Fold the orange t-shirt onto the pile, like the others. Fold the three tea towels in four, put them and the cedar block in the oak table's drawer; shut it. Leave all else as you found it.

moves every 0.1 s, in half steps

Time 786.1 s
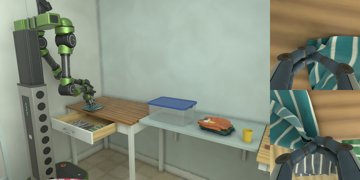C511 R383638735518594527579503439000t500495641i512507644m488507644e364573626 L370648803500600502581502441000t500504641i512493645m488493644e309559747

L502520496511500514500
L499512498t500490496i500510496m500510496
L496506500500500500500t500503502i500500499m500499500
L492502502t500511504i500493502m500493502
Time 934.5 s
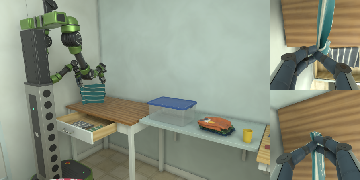C511 R404590818513591539571519432000t500495642i512507646m488507645e388552701 L350590770499596527568521429000t500506645i512495647m488497647e284569711

Rt500516491i500484492m500486493
Rt500518489i500482491m500484492
hold
Ri500483491
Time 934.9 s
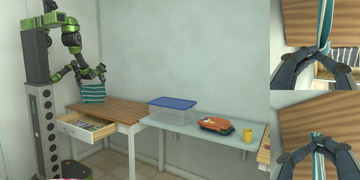C511 R404590818514591540571519432000t500495642i512506646m488507645e388552701 L350590770499596527568521430000t500506645i512495647m488497647e284569711

Rt500518490
hold
hold
hold
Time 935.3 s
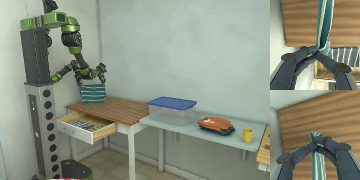C511 R404590818514591540571519432000t500495642i512506646m488507645e388552700 L350590770499596527568521430000t500506645i512495647m488497647e284569711

hold
hold
hold
hold
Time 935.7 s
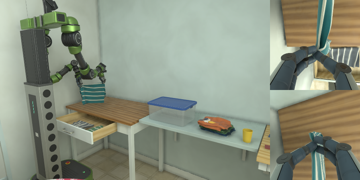C511 R404590818514591540571519432000t500495642i512506646m488507645e388552700 L350590770499596527568521430000t500506645i512495647m488497647e284569711

hold
hold
hold
hold
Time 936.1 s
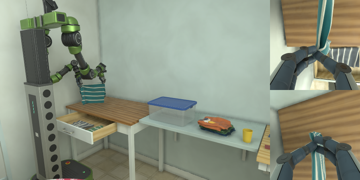C511 R404590818514591540571519432000t500495642i512506646m488507645e388552700 L350590770499596527568521430000t500506645i512495647m488497647e284569711

hold
R511498479498510501500 L491498496504508495500
R520496460496518505500 L484498496509516492500
R528496441494524506500 L478496494512522488500
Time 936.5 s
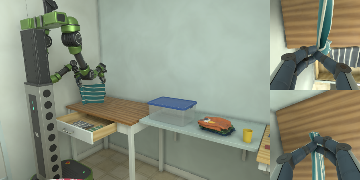C511 R406590815515591538567519428000t500495642i512506646m488507645e388553699 L349590770502596530565521427000t500506645i512495647m488497647e283569710

R527494432492526507500 L479496492513524487500
R526494431492528507500 L480496493513526487500
R525496429492528507500 L481496492514526489500
R524498427492528507500 L483498494514526489500
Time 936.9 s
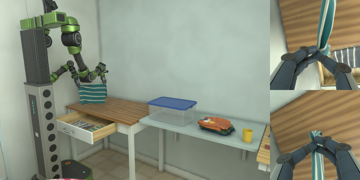C511 R410589804516593532554519418000t500495642i512506646m488507645e388558691 L346590770514593535555523420000t500506645i512496647m488497647e279568704

R520498425491528508500 L484498493513524487500
R519498423491530508500 L483498491513524487500
R516498421492528507500 L485498490513524487500
R515498419492528507500 L487498489514524489500
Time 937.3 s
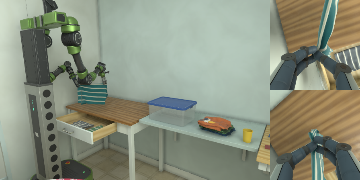C511 R413589793516595526542517411000t500495642i512506646m488507645e386562683 L344589769524589539547525415000t500506645i512496647m488497647e275567697

R513498417492528507500 L489498490514524489500
R512498416492526507500 L489498490515522494500
R510500412495524508500 L492500491514518496500
R507500407495522508500 L494500490514516501500
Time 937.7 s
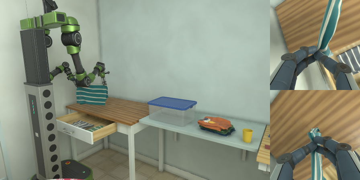C511 R415589778515597520526515405000t500495642i512506646m488507645e384565674 L342589768534584543536531412000t500506645i512496647m488496647e273565692

R504500402495522508500 L496500489514514503500
R499500398495522508500 L498500485514516503500
R496500393495522508500 L498500485514516503500
R494500392495522508500 L500500484515516502500
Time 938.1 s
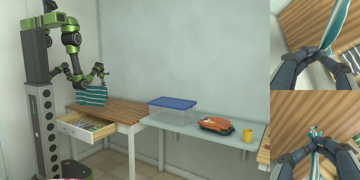C511 R415589762514598516514514402000t500495642i512506646m488506645e381568662 L342589766536581546528538412000t500506645i512496647m488496647e270564689

R491500391495522508500 L501500486515514502500
R487500393497522507500 L501500486515514502500
R485502397498522508500 L501500486514514503500
R483502401498520508500t500513494i500487494m500489495 L500500484514514503500
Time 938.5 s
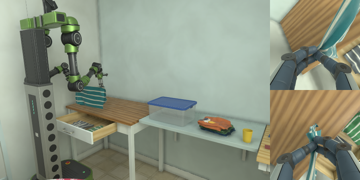C511 R413589745511598513501513401000t500495642i512506646m488506645e376570648 L343590764539578550520546413000t500506645i512496647m488496647e266562687

R482502404495520508500t500507497i500492496m500493497 L500502481513514502500
R476502405494516506500t500505498i500493497m500495498 L499502479511512503500
R471502405496512505500t500507497i500492496m500494497 L500504477508510505500
R468506403496508505500t500509496i500489495m500492496 L501506474503508505500
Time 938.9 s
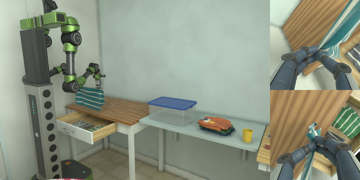C511 R409590729508599511492511401000t500495642i512507646m488507645e370569635 L343590761540575552513551415000t500506645i512496646m488496647e261561686

R467508401498506504500t500512494i500488494m500489495 L501510471503508505500
R464512405497506502500t500514493i500486493m500488494 L501512471503508505500
R466514413497506502500t500516491i500484492m500486493 L501514471503508505500
R472518430495506503500t500518489i500482490m500484492 L500516477501506506500
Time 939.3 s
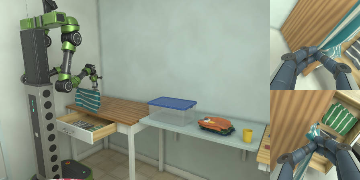C511 R403592714507599509488510401000t500496642i512507646m488507645e362564619 L343592756541576551508553415000t500506645i512496646m488496647e257559687

R485520451496506505500 L501520483501506506500
R500528477 L508528498500506507500i500520489
R515536502497504502500i500482491 L517536513498506508500
R530548524497502502500 L528546532498506508500
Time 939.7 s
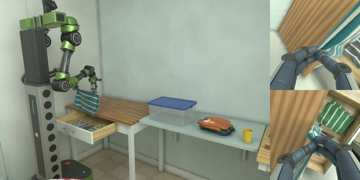C511 R402596710505600507485507401000t500496642i512506646m488506645e358562614 L345597755540577549502553415000t500506645i512497646m488496647e256560689

R544558542497502502500 L538556545496506509500
R550562552497502502500 L543562553497506511500
R552562555497502502500 L546562557497506511500
R548558553497502502500 L545558555496506512500
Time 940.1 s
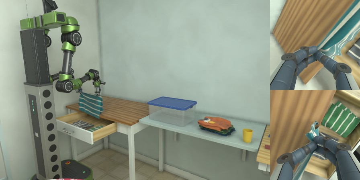C511 R410606718504600504484505401000t500496642i512506646m488506645e361565623 L352607763537580547496551414000t500506645i512497646m488496647e266565696

R546554549497502502500 L542554554494506510500
R543550549497502502500 L538550552493506511500
R543548549497500502500 L538546552493506511500
R541546550497500502500 L538544552494506513500
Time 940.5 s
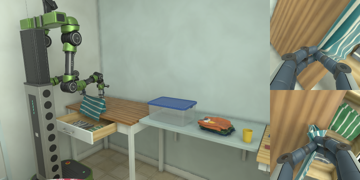C511 R417615726502600502483502402000t500496642i512506646m488506645e367568633 L359615771534584542490548413000t500506645i512497647m488496647e277568705

R541546550497500502500 L536544553494508513500
R541546550497502502500 L536544553493508511500
R541546550 L536544553493508511500
R541544550497502502500 L536544553494508510500
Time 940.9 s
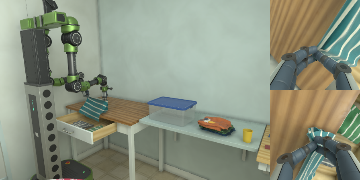C511 R423622734500600500482500402000t500496642i512506646m488506645e372569643 L366623780530588537483543412000t500506645i512497647m488496647e287570714

R541544550 L536544553497508511500
R542544552497502502500 L536546553497510511500
R542546552497502502500 L536546553497510511500
R542546552497504502500 L536544553496510509500
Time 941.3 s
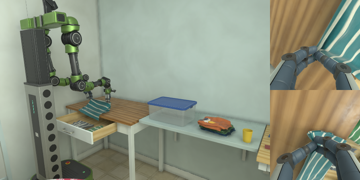C511 R429629741499600498481498402000t500496642i512506646m488506645e379569653 L371629787528590534476541412000t500506645i512497647m488496647e297569724

R541544550 L535544551496510509500
R540542548498504501500 L534542549496510509500
R538540545499502503500 L532540546497510511500
R535538542497504502500 L529538545496510509500
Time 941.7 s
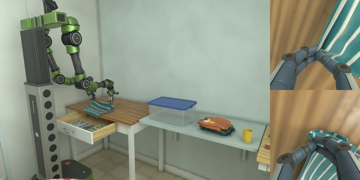C511 R435637749497600496479496402000t500496642i512506646m488506645e385568662 L377637795525592531469537413000t500505645i512497647m488496647e307566734

R533536539 L527536542498510508500
R532534537498504501500 L526534540499508505500
R530532535498504501500 L524532537500508504500
R529530534498504501500 L523530535500508504500
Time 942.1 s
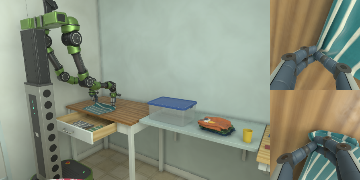C511 R440644756496600495477494403000t500496642i512506646m488506645e391565671 L383644802523593528462535414000t500505645i512497647m488496647e316561742

R528528532498504501500 L522530536500508504500
R526528531498504501500 L521528534500508504500
R524524528498504501500 L517524529500508504500
R516516519 L510516520
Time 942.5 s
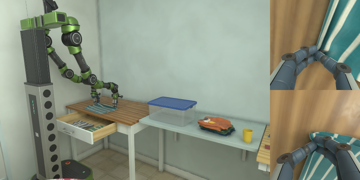C511 R444649761495600493474492404000t500495642i512506646m488506645e397561679 L387649807522594527457534416000t500505645i512497647m488496647e325555751

R510506508500502500500
hold
hold
hold
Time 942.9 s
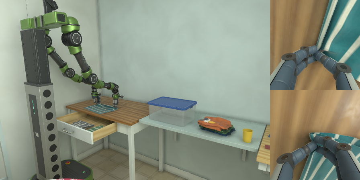C511 R445649762495600493474492404000t500495642i512506646m488506645e398560681 L387649807522594527456534417000t500505645i512497647m488496647e327553753

L497498502
hold
hold
hold
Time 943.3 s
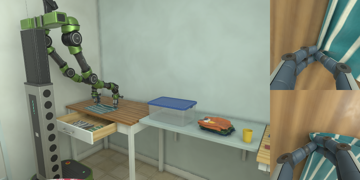C511 R445649762495600493474492404000t500495642i512506646m488506645e398560681 L388649807522594527456534417000t500505645i512497647m488496647e327553753

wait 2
R501500502502502496500
R499502503504506495500
R499504503506508494500
R500504504506508494500t500518490i500483491
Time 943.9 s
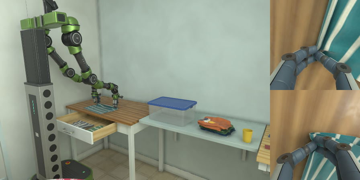C511 R445650762497600496471495405000t500496642i512506646m488506645e397561681 L388649807522594527456534417000t500505645i512497647m488496647e327553753

R501504506504506495500t500512494i500488494m500490495
R502502511t500499500i500499498m500500499
R505500513t500488503i500510501m500510502
R506500515t500489503i500508501m500508502
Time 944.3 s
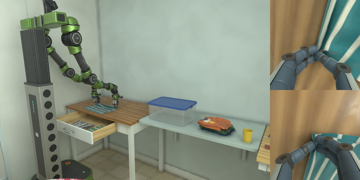C511 R446650764498600497468497405003t500490644i512510646m488510645e397560681 L387649808522594527456534417000t500505645i512497647m488496647e327553753

R508498516t500483503i500514501m500514502
R508496516t500493502i500506501m500506501
R509494518t500492500i500508500m500508500
R508494516t500496500
